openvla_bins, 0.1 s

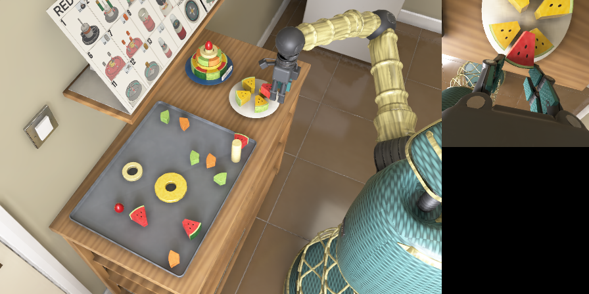R 207 -193 1424, 0 54 84, 43 -76 49, 49. Camera 2036, 1 -54 -84

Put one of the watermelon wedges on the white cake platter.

128 129 129 128 128 127 108
